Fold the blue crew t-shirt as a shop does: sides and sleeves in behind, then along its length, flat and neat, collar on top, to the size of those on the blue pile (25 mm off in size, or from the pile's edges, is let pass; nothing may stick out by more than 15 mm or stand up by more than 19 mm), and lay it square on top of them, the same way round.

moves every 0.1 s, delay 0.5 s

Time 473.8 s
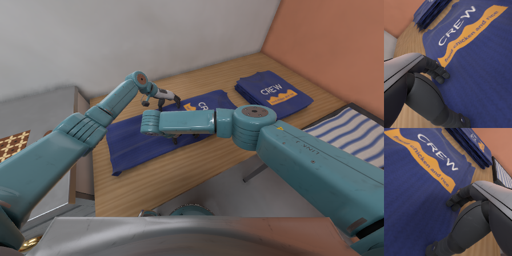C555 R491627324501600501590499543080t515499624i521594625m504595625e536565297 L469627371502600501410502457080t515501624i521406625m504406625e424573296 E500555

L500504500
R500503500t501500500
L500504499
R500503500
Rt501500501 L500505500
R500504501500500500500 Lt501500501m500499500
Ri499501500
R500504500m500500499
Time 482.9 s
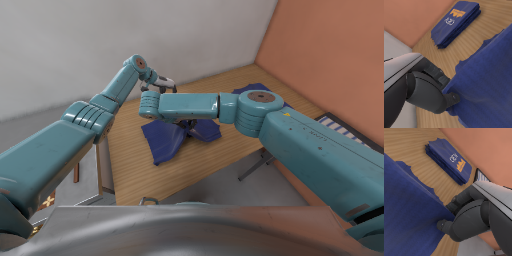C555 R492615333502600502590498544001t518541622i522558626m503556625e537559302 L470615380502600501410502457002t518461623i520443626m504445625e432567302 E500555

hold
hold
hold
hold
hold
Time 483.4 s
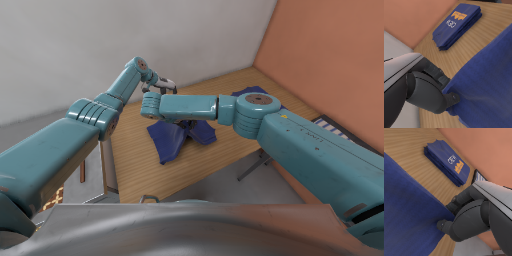C555 R492617334502600501590498544001t518541622i522558626m503556625e537560302 L470618381502600501410502457002t518461623i520443626m504445625e434566303 E500555

L500500500
hold
R500499500 L501499500
R502496501501500499500 L502496501500500499500
R503493501502500497500e499490503 L503493501501501497500
R504491502502500496500e497484504 L504491502502500496500i499527487
R504490502502500496500e497483504 L504490502502500496500
R505489502502500496500e497483504 L504488502502500495500
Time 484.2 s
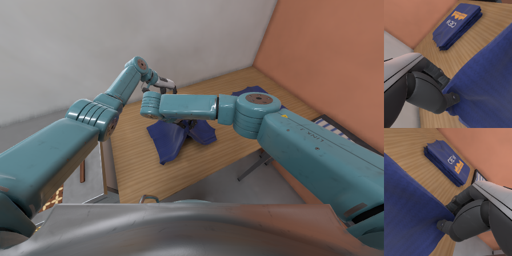C555 R492617334501600501590498544001t518541622i522558626m503556625e537560302 L470618381502600501410502456002t518461623i520443626m504445625e434567303 E500555

R506488502502500495500e496483503 L505488502502500495500
R506487503502500494500e495483502 L506488502503500495500t502467483
R506486503503501494500e495482501 L507486503503500494500
R507485503503501494500e495481501 L506486503503500493500
R507484503503500493500e496480500 L507484503503500493500
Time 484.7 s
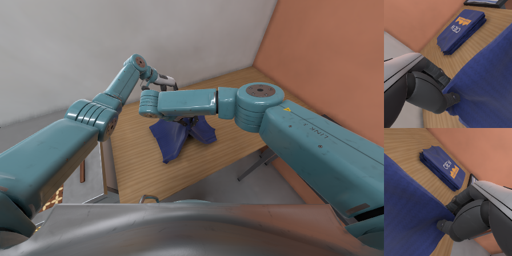C555 R494612335508600505590491544001t518541622i522558626m503556625e536553303 L473613382508600504410510457002t518462623i521443626m504445625e433567303 E500555

R507485503503500493500e494479499 L507485503503500493500
R507484503503500493500t502530485e494480499 L507484504503500493500
R508484503503500493500e494482499 L508484503504500493500
R508484503503500493500e494482498 L508483503504500493500m501514493
R508483503503500493500t502530484e493481497 L508483503503500493500
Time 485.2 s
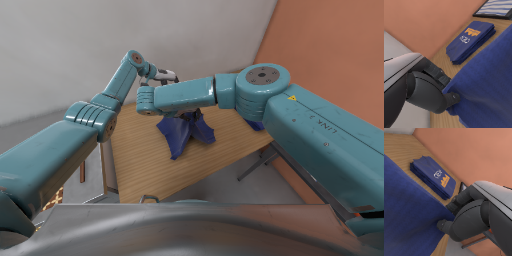C555 R499605337519598510588479542001t518541622i522558626m503556625e534543304 L476606383519598509412521458002t518461623i521443626m504445625e433568302 E500555

R507483503503500492500i497472487m501487494e493481495 L508483503503500493500
R508484503504500492500e494485496 L508484503504500493500
R508484503504500493500e495484496 L507484504504500493500
R507485503503501493500i497471486e494485495 L507485503503500493500
R507485504503501493500t502531484e493486494 L507484503503500493500
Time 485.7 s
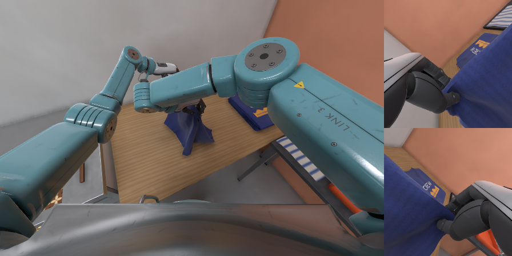C555 R503596339531594515584465541001t518542622i522559626m503556625e531533303 L481597385531594515415535460002t519461623i521442626m507445626e433568302 E500555

R507486503503500494500e496488496 L507486503503500493500
R506487502503500494500e497490496 L507487503503500494500
R506487502503500494500m503487493e496489495 L506487503503500494500
R506488503502500495500e495489495 L506489502503500494500
R505489503502500495500e496490495 L505488502503500495500
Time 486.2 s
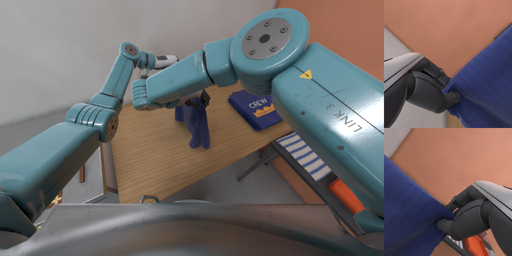C555 R508588341543588521579452538001t518541623i521558627m502555625e527525301 L485588387543588521421548462002t519461623i522442626m507445626e434568302 E500555

R505491502502500495500e497493496 L505490502502500496500
R504491501502500496500e498494497 L504491502502500496500
R504493501502500497500t501531483e498494497 L503493502501500497500
R502496501e499498499 L502496501501500498500
hold
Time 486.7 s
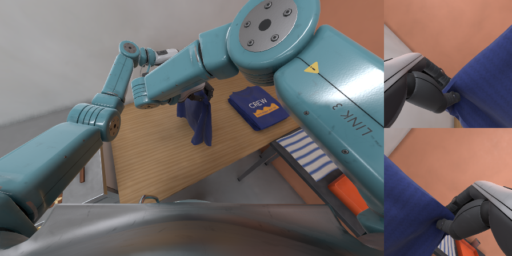C555 R511581342552582525574443536001t519541623i521559627m506555626e525519299 L489581389552582525426557465002t519461623i522442626m507445626e436568302 E500555

hold
hold
hold
hold
hold
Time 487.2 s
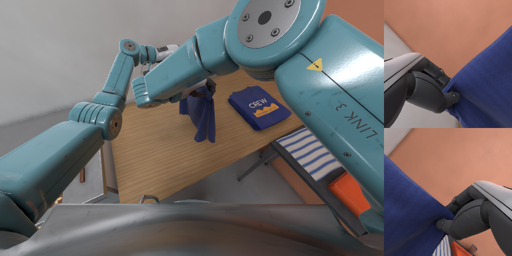C555 R513578343555579527571439534001t519541623i521559627m506555626e524517298 L490578390555579526429561466002t519461623i522442626m507445626e436567303 E500555

hold
hold
hold
hold
hold
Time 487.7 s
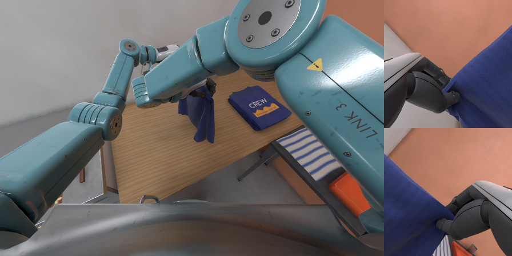C555 R513578343555579527571439534001t519541623i521559627m506555626e524517298 L490578390555579527429561466002t519461623i522442626m507445626e436567303 E500555

hold
hold
hold
hold
hold
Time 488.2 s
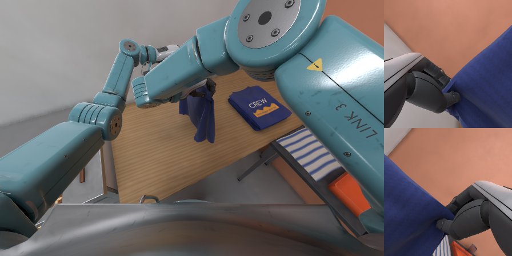C555 R513578343555579527571439534001t519541623i521559627m506555626e524517298 L490578390555579527429561466002t519461623i522442626m507445626e436567303 E500555

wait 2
R502499501500498500500 L498499499500498500500
R503498502500496500500 L497499499500496500500
R504498503500495500500e511496504 L496499499500495500500
R505498503500495500500e512499506 L496498498500494500500
R506498504500494500500e514496505 L496497499500494499500
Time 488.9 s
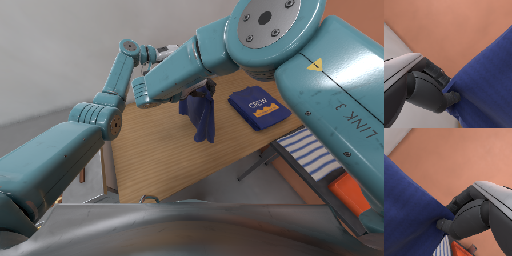C555 R513578343555579527571439534001t519541623i521559627m506555626e524517298 L490578390555579527429561466002t519461623i522442626m507445626e436567303 E500555

R506498504500494500500e511496504 L496498498500494499500
R506498505500493500500e513496504 L495498498500493500500e490511493
R505498505500493500500e514497504 L495498497500492500500e487510493
R506497506500492500500e515496504 L495498497500492500500e487509492
R507497506500492500500e516496504 L495497497500492500500e488509492
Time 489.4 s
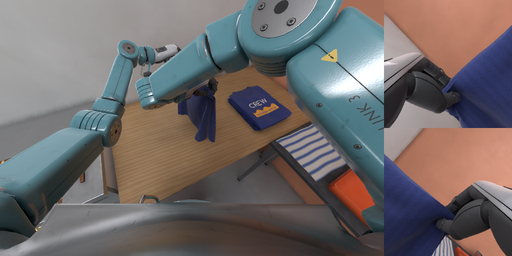C555 R515578345552579532568439541001t519541623i521559627m506555626e529515300 L488578389553579531432561460002t519461623i522442626m507445626e434573300 E500555

R507497506500492500500e517496504 L494498497500491500500e489509493
R507497507500491500500e518497504 L495497496501491499500e489508492
R507497507500491500500e520498504 L495496496501491499500e492508492
R507497507500490500500e522501505 L495496495500491500500
R507497508500490500500e523503505 L495497495500490500500
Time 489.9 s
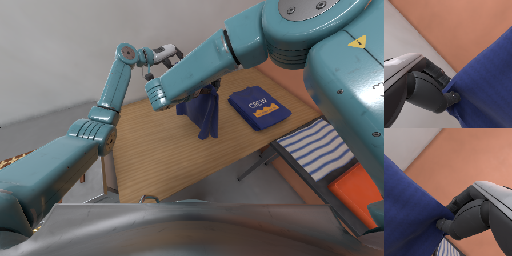C555 R518576348547579539562439550000t519541623i521559627m506555626e537513302 L485577388547579538438561450002t519461623i522442626m507445626e429578296 E500555

R507497509501490500500e522499503 L495497495500490500500
R507497510501490500500e521496501 L496497495500490500500
R507496510500489500500e520495500 L496497495500489500500e500507494
R507497510500489500500 L496497494500489500500e496506494
R507496511500489500500 L496496494500489500500e499506494
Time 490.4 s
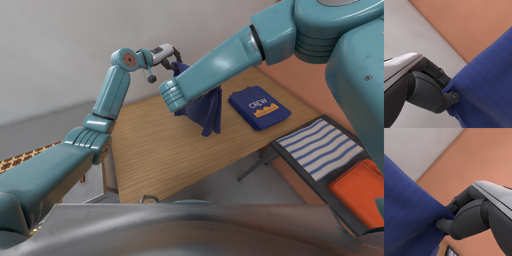C555 R521575352540579546552439560000t520541623i521559627m506555625e548512304 L482575386540579546448561441002t518461623i522442626m507444626e425583292 E500555

R506497511500489500500e522498499 L496497494500489500500e501506495
R506496511500489500500e527503500 L497496493500489500500e501504496
R506497511500489500500e529507500 L498496493500489500500e503505496
R506496512500489500500e529506499 L498497493500488500500e504504497
R505497512500488500500 L498497493500488500500e502502498
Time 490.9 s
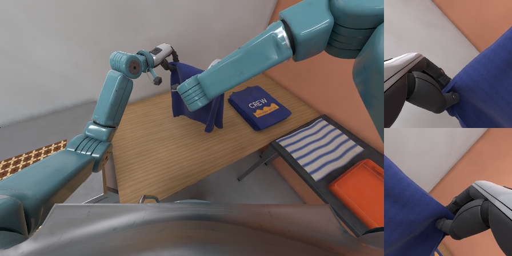C555 R525573358530579553539439568000t520541623i521558627m506554625e559510304 L480573384531579553460561432002t518461623i522443626m507444626e425587288 E500555

R504496512501488500500 L498496493500489500500t503467483e501500500
R503496512501489500500 L498496493500489500500e500499501
R503497513500489500500e523504495 L499496493500488500500e500498503
R504496513500489500500e526509495 L500496493500488500500e500496504
R504497513500489500500 L500497493500489500500i497527487e501496504
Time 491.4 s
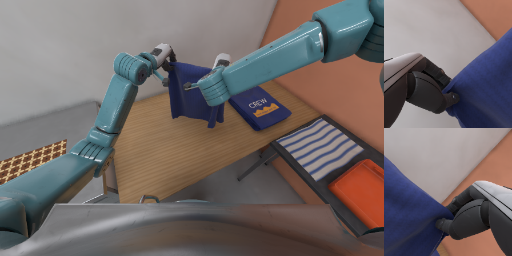C555 R527572364519579558524439575000t520541623i521558627m506554625e573512303 L478572380519579558476561425002t517461623i522443626m507444626e426589286 E500555

R502496512500489500500 L500496493500490500500e502495505
R501496512500489500500e520506494 L501496493500490500500e506496505
R502497512500489501500i498471486e521512495 L502497493500489500500e507495506
R503498512500489501500e518510495 L503497494500489501500e505493507
R502496512500490500500 L502497494500490501500e502490509
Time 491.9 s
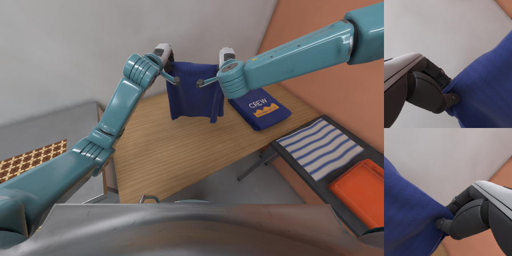C555 R528570371507579561509438578000t521541623i521558627m506554625e584513300 L477570377507579561492561421003t516461623i522444626m507444627e426588288 E500555

R500496511500490500500 L501497494500490500500e503490509
R499497511500491500500t499532483 L501497494500490500500e507493507
R500497511501491501500 L503497495500491500500
R500497510500491501500 L503497495500492500500
R500497509500491500500 L503498495500492500500
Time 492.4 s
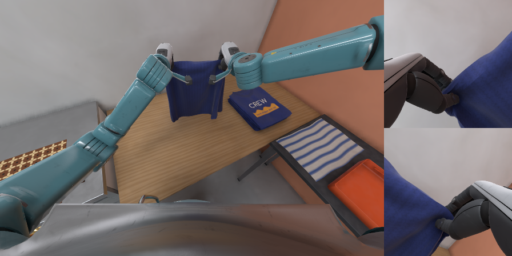C555 R529568378495579561493439579000t521541623i521558627m506553625e592516298 L477568373495579561507561421003t515462623i522444626m507444627e428584291 E500555

R499497509500492500500 L503498495500492500500
R499498509500493500500 L503497496500492500500
R499497508500493500500 L503497496500493500500
R499497507500493500500 L503498496500493500500
R498498507501493500500 L502498496500493501500
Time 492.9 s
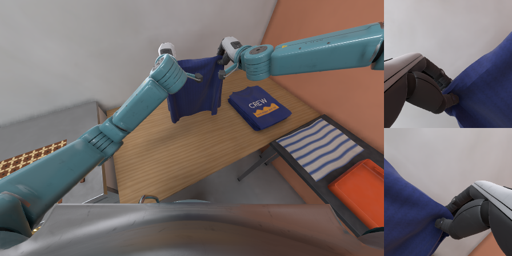C555 R528567383485579560480439576000t522541623i522558627m506553625e596517296 L478567370485579560520562424003t515462623i522445626m508443627e434582294 E500555

R498498507501494500500 L503498496500494501500
R499499506500495500500 L503498497500495500500
R499498505500495500500 L502498498500495500500
L501499499
hold
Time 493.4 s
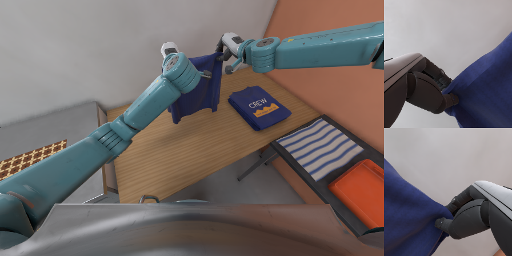C555 R527565387477579557470438573000t522541623i522558627m506553625e597519296 L479566368477579557529562427003t514462623i522445626m508443627e441581295 E500555

hold
Lt506465482
hold
hold
Lm497517491
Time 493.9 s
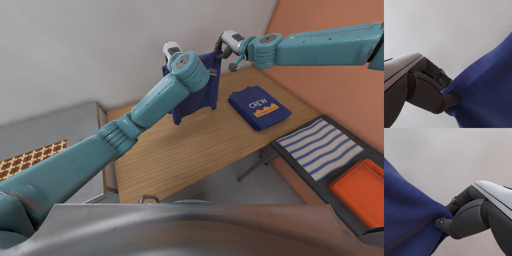C555 R527565389474579556466438571000t522541623i522558627m506553625e596520296 L480565367473579555534562429003t514462623i522445626m508443627e444580295 E500555

hold
hold
Li497526487
hold
hold
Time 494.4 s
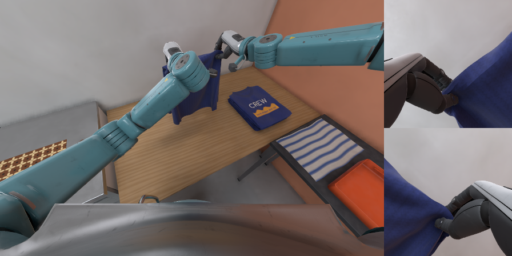C555 R527565389474579556466438571000t522541623i522558627m506553625e597520296 L480565367473579555534562429003t513462623i522445626m505443627e444580295 E500555

Lt507463481
Li497526486
hold
hold
hold
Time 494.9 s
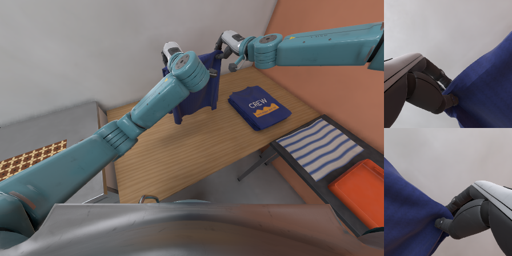C555 R527565389474579556466438571000t522541623i522558627m506553625e597520297 L480565367473579555534561429002t513463624i521446626m500445626e444580295 E500555

hold
hold
hold
hold
hold
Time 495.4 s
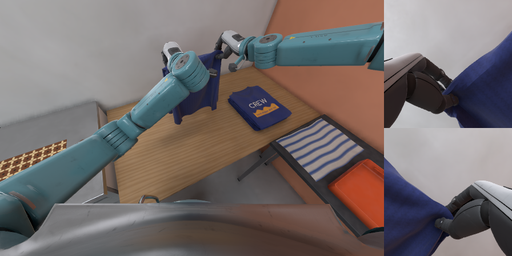C555 R527565389474579556466438571000t522541623i522558627m506553625e597520297 L480565367473579555534561429002t513463624i522446626m501445626e444580295 E500555

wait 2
B502496500
B506488500
B511479499
L503500501500500500500 B515470499
B519462499
L501500500 B523455498
B526449498
B528445498
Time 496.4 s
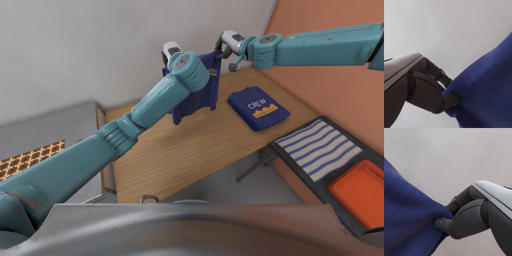C555 R527565389474579556466438571000t522541623i522558627m506553625e597520297 L480565367473579555534562429002t513463624i522446626m501445626e445580296 E500555

B529442498
B530441498
B530441498
B529442498
B528445499
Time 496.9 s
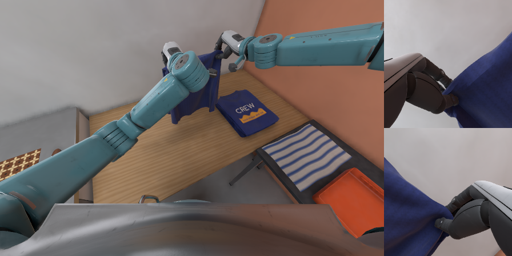C555 R527565389474579556466438571000t522541623i522558627m506553625e597520296 L480565367474579555534561429002t513463624i522446626m501445626e444580295 E500555

B526449499
B523454498
B520461498
B516469499
B512477500
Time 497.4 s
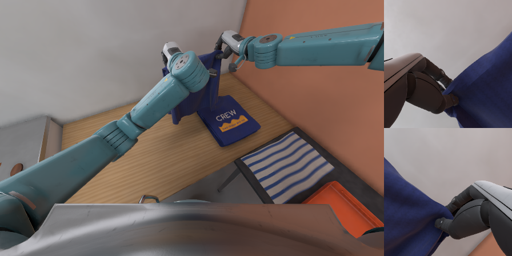C555 R527565389474579556466438571000t522541623i522558627m506553625e596520296 L480565367473579555534561429002t513463624i522446626m501445626e444580295 E500555

B507485500
hold
hold
hold
hold
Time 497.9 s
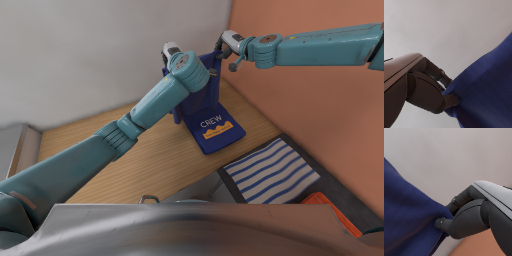C555 R526565389474579556466438571000t522541623i522558627m506553625e596520296 L480565367473579555534561429002t513463624i522446626m501445626e444580295 E500555

hold
hold
R500499500
hold
hold
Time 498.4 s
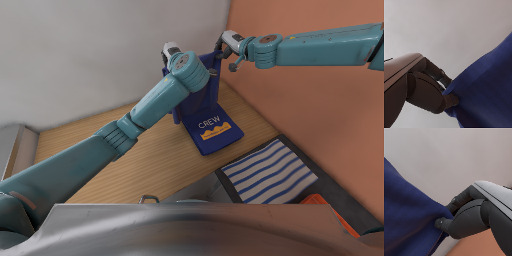C555 R527565389474579556466438571000t522541623i522558627m506553625e597520297 L480565367473579555534561429002t513463624i522446626m501445626e444580295 E500555

hold
hold
hold
hold
hold
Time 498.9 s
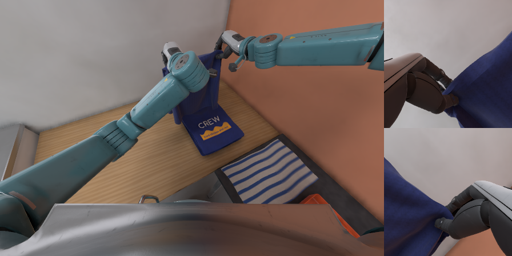C555 R527565389474579556466438571000t522541623i522558627m506553625e597520297 L480565367473579555534561429002t513463624i522446626m501445626e444580295 E500555

hold
hold
hold
hold
hold
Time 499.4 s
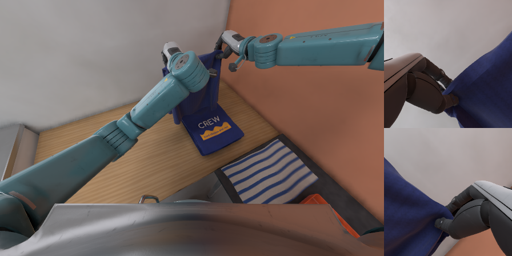C555 R527565389474579556466438571000t522541623i522558627m506553625e597520297 L480565367473579555534561429002t513463624i522446626m501445626e444580295 E500555

hold
hold
hold
R501500504 L501500503
R501500507501500500500 L501500507501500500500
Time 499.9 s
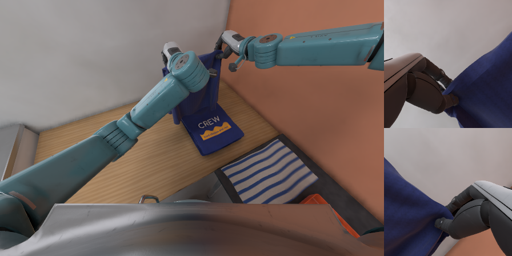C555 R527565389474579556466438571000t522541623i522558627m506553625e597520297 L480565367473579555534561429002t513463624i522446626m501445626e444580295 E500555

R502500510501500501500 L502500510501500501500
R502500511501500501500 L502499511502500501500
R502499512502500501500 L503499512
R502499512 L502499512502500501500
R503499514502499501500 L503500513502500501500
R503500515 L503500514502500501500e500490506
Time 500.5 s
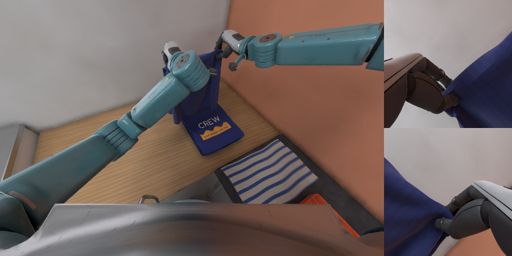C555 R527565391474578557466438570000t522541623i522558627m506553625e596522297 L480565369473579556534562429002t513463624i522446626m501445626e445579296 E500555

R503501516502500501500 L503500516502500501500e498486509
R503499516502500501500 L503499516e499487508
R503499517502500501500 L503500516502500500500e501487507
R503499517503500501500 L504499516503500500500e501485508
R503500517503500501500 L504499517503500501500e501483508
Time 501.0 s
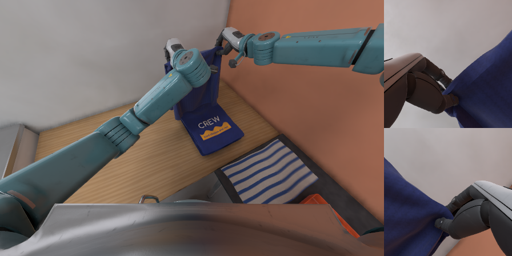C555 R528565399472576558467435569000t522541623i522558627m506553625e593526300 L482565376472576558533564431002t513463624i522446626m501445626e446576298 E500555

R503500517502500501500 L503500517502500501500e502483508
R502499517502500501500 L503500516502500501500e502483507
R502501516502500501500 L502501515502500501500e502485506
R500503515502500501500 L501502514502500501500e503489504
R499505514502500501500 L499504513502500501500e503492503
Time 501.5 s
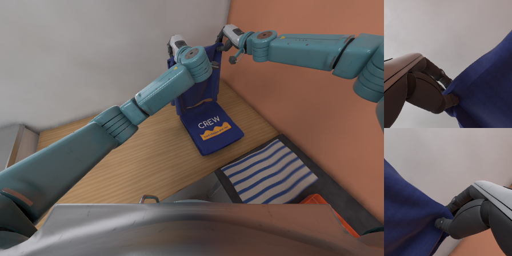C555 R530565408471573561468432566000t522541623i522558627m506553625e589533303 L483565384470574561532568434002t513463624i522446626m501445626e446568302 E500555

R498505512503500501500 L498506512e502494502
R498506511 L497507510502500500500e501495502
R498507510502500501500 L497507509502500500500e501496501
R497506509 L497507508502500501500e502496501
R497506508501500501500 L498506507e502496501
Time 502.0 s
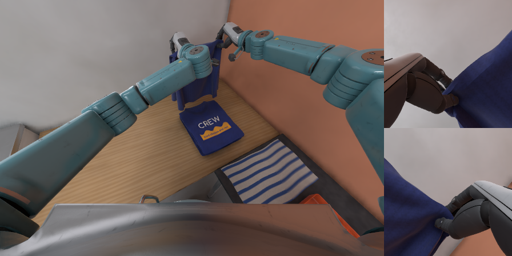C555 R530565416469571563469430564000t522541623i522558627m506553625e580540306 L484565393469571563531570436002t514463624i522446626m501445626e448561304 E500555

R498506506 L498505506e502496502
R499504503 L499503504501500500500
hold
R500500500
hold
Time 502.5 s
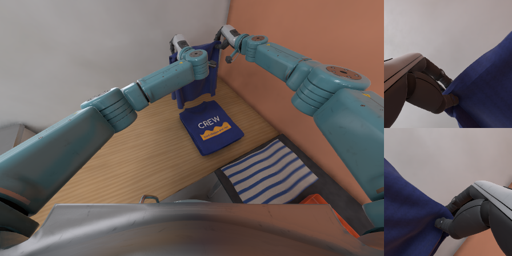C555 R529569422468569565469427561000t522541623i522558627m506553625e568547307 L483569398468569565531573438002t514463624i522446626m501445626e449559305 E500555

hold
hold
R500499500
hold
hold
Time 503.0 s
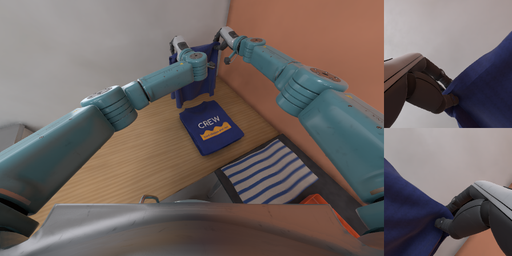C555 R529570423468568566470427561000t522541623i522558627m506553625e563548308 L483570400468568566530573439002t514463624i522446626m501445626e449558305 E500555

hold
hold
hold
hold
hold
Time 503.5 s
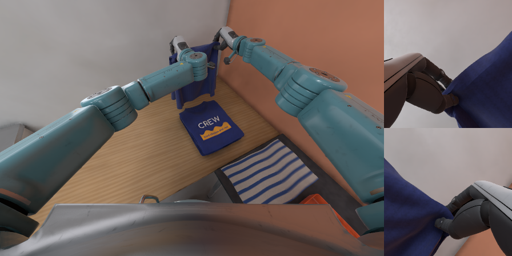C555 R529570423468568566470427561000t522541623i522558627m506553625e563548308 L483570400468568566530573439002t514463624i522446626m501445626e449558305 E500555

hold
hold
hold
hold
hold
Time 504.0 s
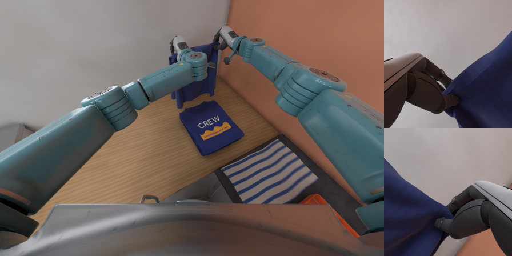C555 R529570423468568566470427561000t522541623i522558627m506553625e563548308 L483570400468568566530573439002t514463624i522446626m501445626e449558305 E500555

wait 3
R500504500 L500504500
R500508499499500500500 L500508500499500500500e500499500
R500511499 L500511499e499499500
R501511499499500499500e479501500 L499511499499500499500e499499501
R499513498498499499500e486502500 L499513499498500499500e500501500
R499514497e503506499 L499513499498500499500e500501500
R502514497498500499500e509507499 L501513497498500499500e500500500
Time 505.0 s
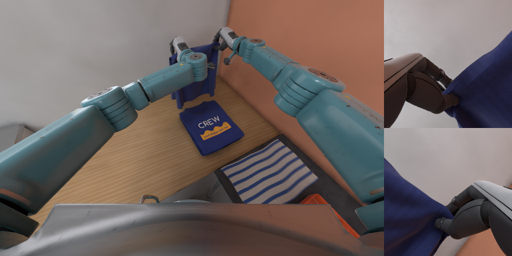C555 R529572423468569565470427562000t522541623i522558627m506553625e562548308 L483572400468569565530573438002t514463624i522446626m501445626e449558305 E500555

R503514497e504505499 L503513496e500497500
R503513495498500499500e518508498 L503513493499500499500e500498501
R504513492498500498500e532509496 L504513491498500499500e499502500
R507511489498500499500 L506513489497500499500e499505499
R507513487498500499500 L507513487497500499500
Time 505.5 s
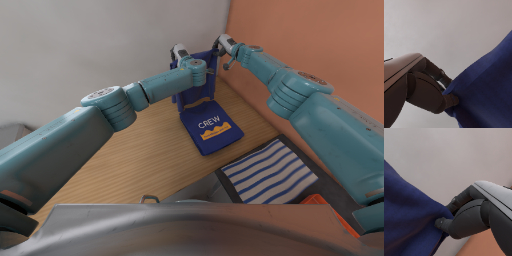C555 R529579422468571563468429564000t522541623i522558627m506553625e559550307 L483579399469571563531570436002t514463624i522446626m501445626e449558305 E500555

R507513486498500499500 L507513486498500499500
R506513486498499499500 L506513486498499499500
R507513486497499499500 L507514486497500499500
R507514486497500499500 L508513486497500498500
R507513486498500499500 L507514486
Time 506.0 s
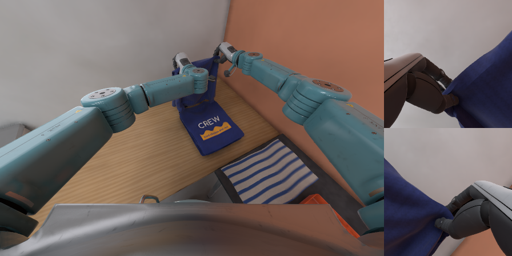C555 R531586417470574561467432566000t522541623i522558627m506553625e573554305 L485586394470574560533567434002t514463624i522446626m501445626e448559305 E500555

R507514486497500499500 L507513486498500499500
R507513486497500499500 L507514486497500499500
R507513487498500499500 L507513487
R507513487498499499500 L507513487498500499500
R506513487497499499500 L506513487497500499500
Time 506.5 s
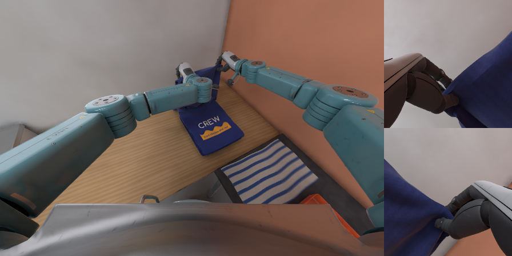C555 R535593410471577557466436569000t522541623i522558627m506553625e584556302 L489593386472577557534564431002t514463624i522446626m501445626e448564303 E500555

R506513487497500499500 L506512488
R506512488498500499500 L506512488498500499500
R506511488498500499500 L506512488498499498500e502503497
R506510489498500499500 L506510489498499498500
R505510490498500499500 L505509490498500499500
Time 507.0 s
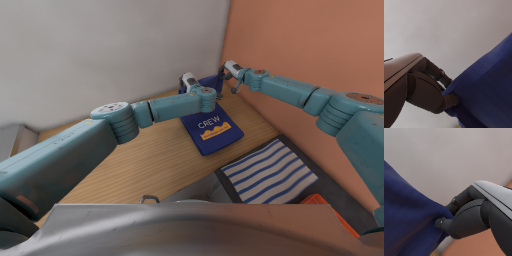C555 R539600402473580554464440571000t522541623i522558627m506553625e592557298 L493600379473580554535560428002t514463624i522446626m501445626e449568301 E500555

R505510490498500499500 L505510490
R505509491498500499500 L504509491498500499500
R504508492 L504508492
R504507493499500499500 L504507493
R503506494 L503507493499500500500
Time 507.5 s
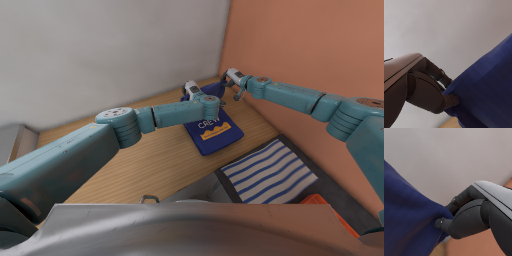C555 R542606396474582551463443574000t522541623i522558627m506553625e597558295 L496606373475582551537557426002t514463624i522446626m501445626e451571300 E500555

R502504496 L502504496
hold
hold
hold
hold
